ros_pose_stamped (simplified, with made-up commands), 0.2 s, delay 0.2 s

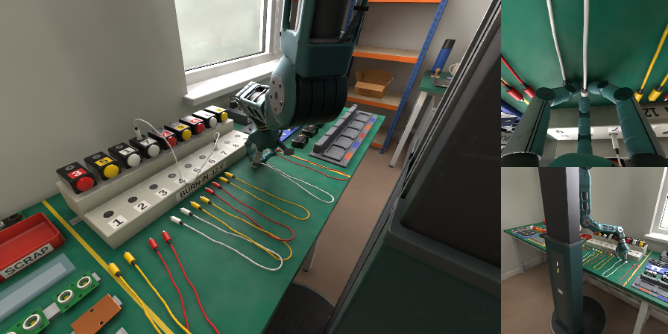R 310 -215 19, 28 -3 -96, 57 81 14, 16, tips 0 -15 153, 14 8 153, -16 9 152. Base. Camera -43 304 442, 48 -66 -58, -80 -60 2
pose: {position: {x: 0.3099, y: -0.2154, z: 0.0186}, orientation: {x: 0.308, y: 0.941, z: 0.029, w: 0.138}}
gripper: {position: 0.0159}
thumb: {thumb_x: 0.0000, thumb_y: -0.0146, thumb_z: 0.1530}
index: {index_x: 0.0140, index_y: 0.0081, index_z: 0.1527}
middle: {middle_x: -0.0156, middle_y: 0.0090, middle_z: 0.1522}
base: {forward: 0.0000, left: 0.0000, turn_left: 0.000}

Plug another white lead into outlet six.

pose: {position: {x: 0.3149, y: -0.2151, z: 0.0189}, orientation: {x: 0.307, y: 0.937, z: 0.033, w: 0.162}}
gripper: {position: 0.0000}
thumb: {thumb_x: 0.0000, thumb_y: -0.0097, thumb_z: 0.1513}
index: {index_x: 0.0093, index_y: 0.0057, index_z: 0.1502}
middle: {middle_x: -0.0109, middle_y: 0.0062, middle_z: 0.1504}
base: {forward: 0.0001, left: 0.0000, turn_left: 0.000}
